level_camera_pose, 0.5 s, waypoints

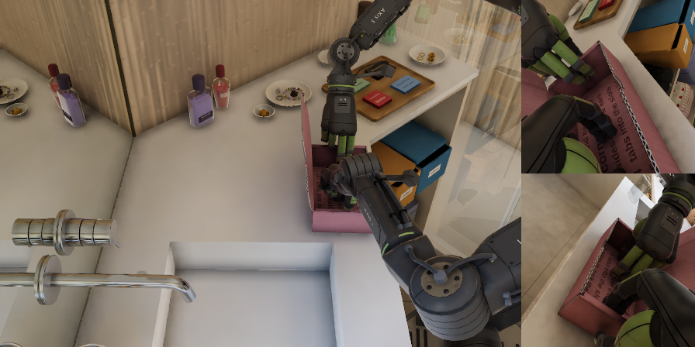R 186 825 956, -2 100 -6, -6 -7 -100, 13, tips 15 35 123, 23 62 125, 6 63 125, -10 43 56, -22 42 51. L 172 848 810, -7 100 1, 3 1 -100, 37, tips 15 -23 124, 24 -75 125, 6 -74 125, -10 -40 65, -21 -39 58. Base. Camera 1715, 0 68 73, 100 0 0
R547706489498600494494493400013t500500500i500500500m500500500r500500500l500500500 L543712452493600501503501400037t500500500i500500500m500500500r500500500l500500500 B500500500

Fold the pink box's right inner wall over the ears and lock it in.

R549691492507600494470497405036t500487501i501511501m500510501r500498506l500498507 L543716451493600499503499400039t500502501i500501501
